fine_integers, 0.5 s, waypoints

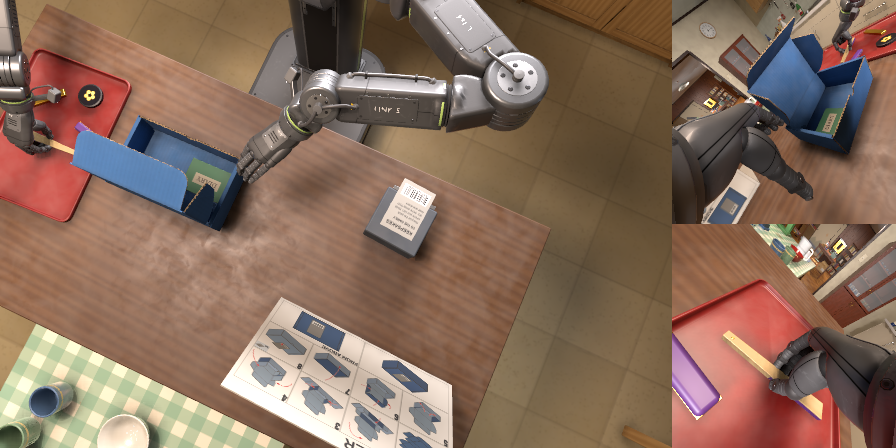R 585 -392 17, 0 0 -100, 100 4 0, 11, tips 12 24 105, 20 47 105, 5 47 105, -8 34 54, -18 33 49. L 440 118 176, 17 -12 -98, -81 55 -21, 81, tips 13 11 103, 18 -88 104, 4 -89 105, -10 -90 102, -24 -87 86. Base. Camera 607 341 1047, -12 -5 -99, -41 91 1
58536,-39159,1714,-21703,-22703,45,1060,1239,2373,10464,1979,4679,10458,499,4706,10479,-821,3379,5374,-1807,3303,4855,43985,11768,17640,-14134,26825,-2797,8060,1285,1052,10326,1754,-8838,10447,360,-8948,10529,-1014,-8992,10241,-2356,-8680,8638,0,0,0

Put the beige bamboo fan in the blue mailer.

58627,-39248,6599,-21619,-22818,14,43,1576,5339,9237,1775,3500,9977,434,3507,9904,-819,3377,5103,-1743,3307,4518,44055,11740,17613,-14112,26895,-2702,8060,1296,1029,10374,1815,-9022,10372,365,-8877,10571,-1088,-9026,10243,-2385,-8746,8576,-2,1,5
